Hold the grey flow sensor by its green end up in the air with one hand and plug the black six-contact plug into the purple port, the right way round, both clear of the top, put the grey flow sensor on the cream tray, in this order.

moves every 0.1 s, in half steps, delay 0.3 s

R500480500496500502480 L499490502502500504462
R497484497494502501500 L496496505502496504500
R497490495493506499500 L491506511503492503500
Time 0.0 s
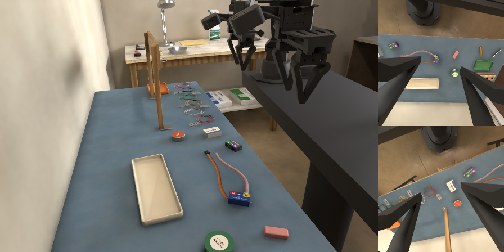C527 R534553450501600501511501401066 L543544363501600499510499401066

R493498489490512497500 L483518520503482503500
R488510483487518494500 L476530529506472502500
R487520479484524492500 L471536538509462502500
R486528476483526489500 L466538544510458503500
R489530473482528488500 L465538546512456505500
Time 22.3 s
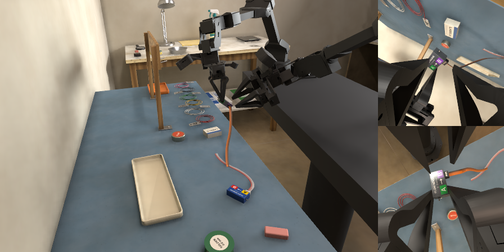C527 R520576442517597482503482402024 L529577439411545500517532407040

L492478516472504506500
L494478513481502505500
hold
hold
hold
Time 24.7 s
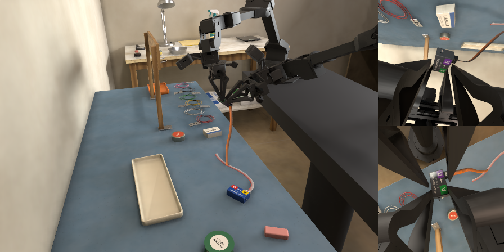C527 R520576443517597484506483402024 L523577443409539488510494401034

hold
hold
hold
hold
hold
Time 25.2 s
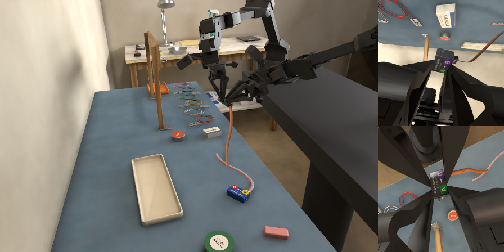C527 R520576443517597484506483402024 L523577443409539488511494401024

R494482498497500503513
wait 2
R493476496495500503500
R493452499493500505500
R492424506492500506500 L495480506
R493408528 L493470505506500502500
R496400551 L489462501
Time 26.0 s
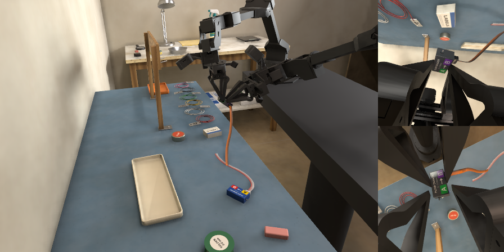C527 R520575443517597484506483402037 L523577443409539488511494401024

R502406582 L476462491508500499500
R508424603 L458460478511498496500
R513434607 L428458459515496491500
R514440600 L399450443519494487500
R513450575 L374446430522490482500
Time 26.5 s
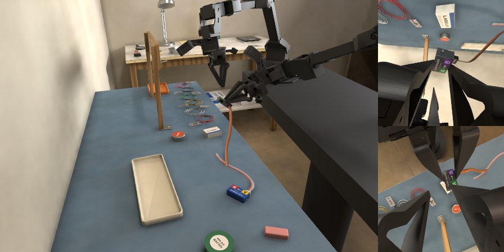C527 R520566452517597484506483402037 L522577442409540488510494401024

R508460550 L363448421523488478500
R504468527 L367462419523486475500
L377476419523486475500
L391492415523486472500
L399508409521486471500
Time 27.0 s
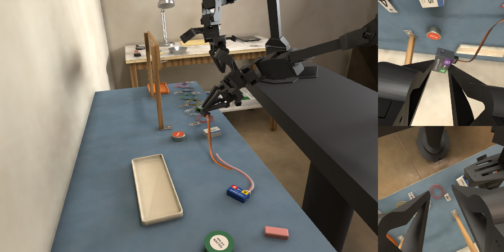C527 R522561468516597483506482402037 L505578431416552486514497401024

L408524401520484470500
L416530397518482468500
L432536397517482470500
L448538403516482471500
L461528421513484477500
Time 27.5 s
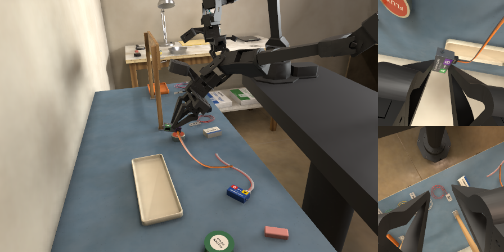C527 R523561469516597484506482402037 L482583410433573485525503403024

L470514442511488486500
L480498471508494494500
hold
L492482504
hold
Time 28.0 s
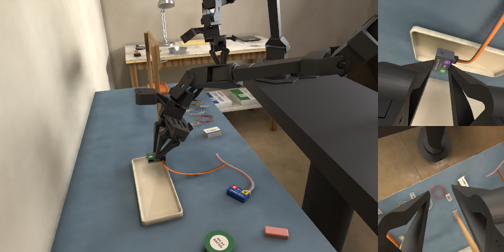C527 R523561470516597484506482402037 L473592392449585484535504407024

hold
L488482505
L483490504
L475500502
L470508501
L467510499
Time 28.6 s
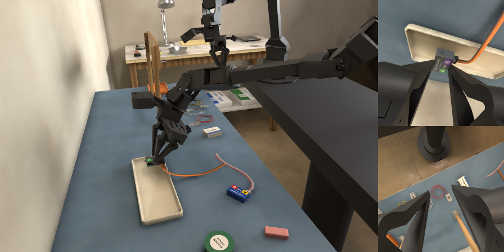C527 R523561470516597484506482402037 L473594391451586485536504407024

L471508497505500504500
L478504498
L486500499502500504500
L487492500502500504500
hold
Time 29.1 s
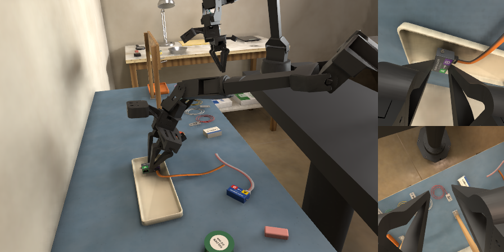C527 R523561470516597484506482402037 L469600391452586485536504407024

L490488502
hold
L492484501502500504513
L489470504503500505500
L486454507504500508500
L490446510
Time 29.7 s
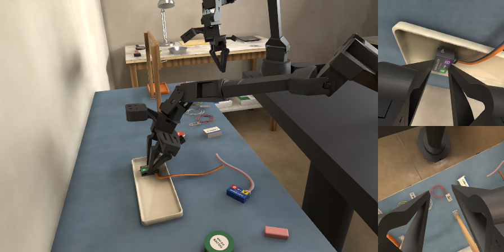C527 R523561470516597484506482402037 L469601391452586486536504407024

L497440510504500508509
L506418508
L515392507
L518376507
L516380506
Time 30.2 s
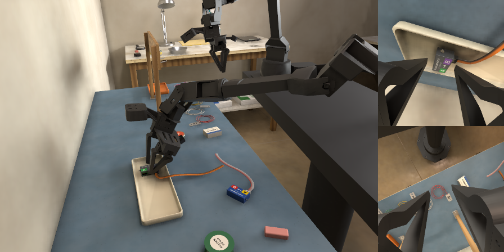C527 R523561470516597484506482402037 L469601390452586485536504407046

L512406505
L505428504
hold
hold
L501450498503506505500
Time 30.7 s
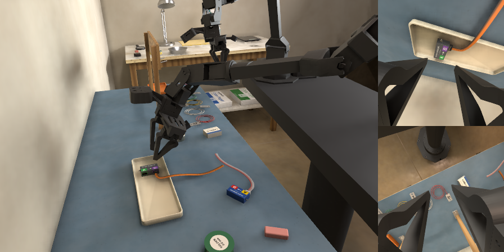C527 R523561470516597484506482402037 L472590391451586486536505407046

L508452494503512503500
L524452486501520498500
L539454478499528494500
L553460471498536490500
L562466468499540489500
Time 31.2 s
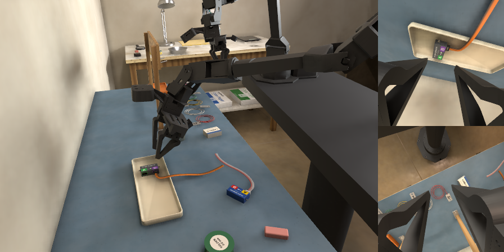C527 R523561470516597484506482402037 L474589390452587486534503406046

L566470467499542489500
L570470465500542490500
L569472466500542490500
L569474466502542491500
L568478465502542491500
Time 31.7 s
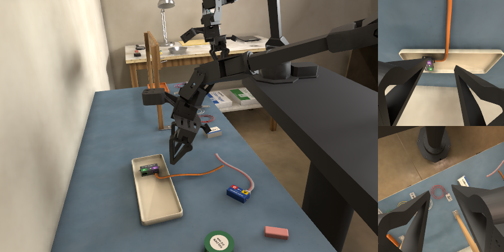C527 R523561470516597484506482402037 L486591385461592493508496400046

L569482466505542491500
L572480466505542491500
L574480467506542492500
L571478470507542495500
L566480474507540495500
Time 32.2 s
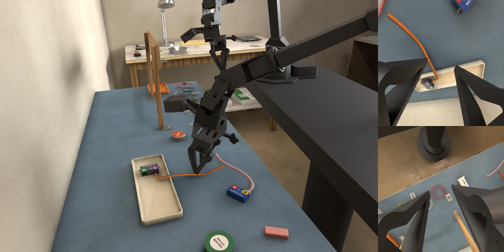C527 R523561470516597484506482402037 L502593377471596502475494403046

L549482478507530498500
L534482484506522499500
hold
hold
L497474500
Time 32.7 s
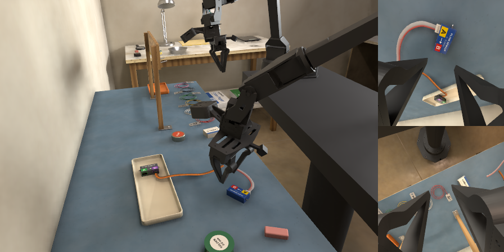C527 R523561470516597484506482402037 L516594371481598510448499415046

hold
L494478501505500507494
L497496500502500504500
L498514499502500501500
L498530499
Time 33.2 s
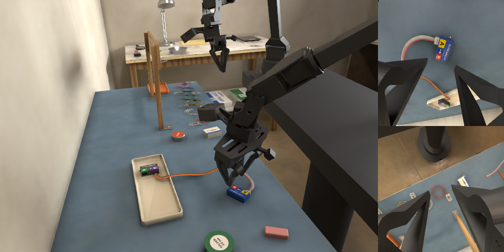C527 R523561470516597484506482402037 L520595369484598512442501418046

L498542499
L498540499502502501500
L497530497
L497518497502500501500
hold
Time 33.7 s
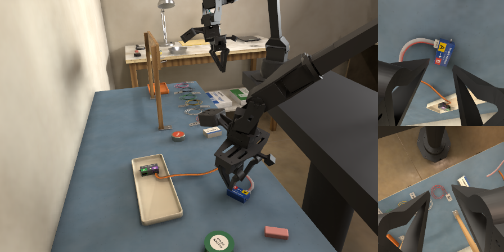C527 R523561470516597484506482402037 L520599369485598513442501419040

hold
L496498499502498501460
hold
hold
hold
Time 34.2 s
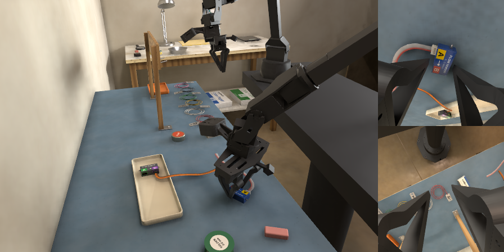C527 R523561470516597483506482402037 L520603369485598513441502419040

L496494499
L493484499502494504500
L490474497502488507500
L488470493502476507500
L489470488502468507500
L487470484502460507500
L488474483502458507500
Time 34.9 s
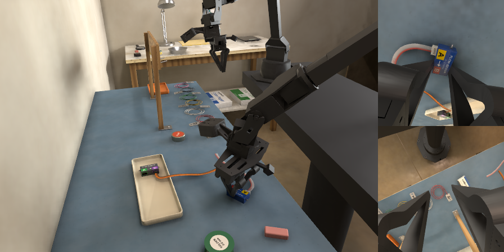C527 R523561470516597483506482402037 L520603369485598513443502418024

L488478483504456508500
L488480483504458508500
L489480485504464508500
L489478488502474507500
L489478494501484508500
